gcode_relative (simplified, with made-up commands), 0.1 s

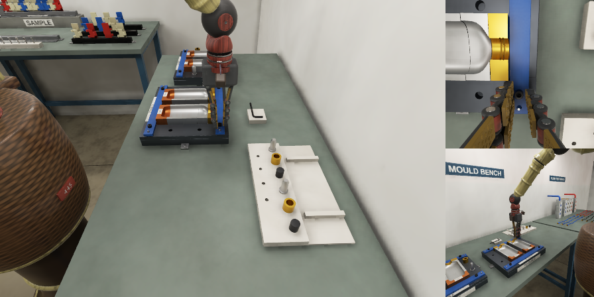R 566 256 69, -1 0 -100, 99 17 -1, 17. Camera 629 -334 481, -7 74 -67, 100 9 -1

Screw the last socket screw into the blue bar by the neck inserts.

G91 G1 X0.0 Y0.0 Z0.0 A0.0 B0.0 C0.0 S0.0
